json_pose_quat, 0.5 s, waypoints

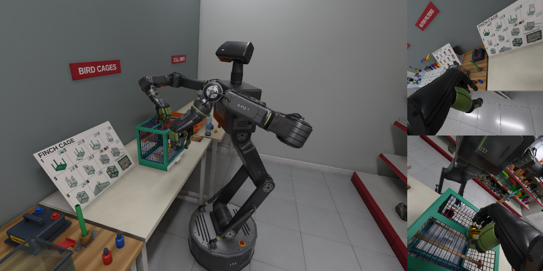R 418 -110 278, 5 -1 -100, -83 55 -4, 43, tips 15 18 124, 21 75 125, 4 76 125, -13 76 121, -27 79 109. L 376 411 352, -1 0 -100, -100 1 1, 10, tips 15 -29 125, 15 -64 126, 6 -43 74, -9 -40 66, -22 -39 60. Base. Camera 461 1068 691, -22 -88 -41, -97 22 5
{"right": {"position": [0.418, -0.110, 0.278], "rotation": [0.017, -0.474, 0.880, -0.016], "gripper": 0.043, "thumb": [0.015, 0.018, 0.124], "index": [0.021, 0.075, 0.125], "middle": [0.004, 0.076, 0.125], "ring": [-0.013, 0.076, 0.121], "little": [-0.027, 0.079, 0.109]}, "left": {"position": [0.376, 0.411, 0.352], "rotation": [0.001, 0.705, -0.709, -0.004], "gripper": 0.010, "thumb": [0.015, -0.029, 0.125], "index": [0.015, -0.064, 0.126], "middle": [0.006, -0.043, 0.074], "ring": [-0.009, -0.040, 0.066], "little": [-0.022, -0.039, 0.060]}, "base": [0.000, 0.000, 0.000]}

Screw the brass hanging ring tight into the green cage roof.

{"right": {"position": [0.420, -0.110, 0.280], "rotation": [0.007, -0.853, 0.522, -0.024], "little": [-0.028, 0.078, 0.110]}, "left": {"position": [0.376, 0.411, 0.353], "rotation": [0.001, 0.705, -0.709, -0.003], "thumb": [0.015, -0.028, 0.125]}}
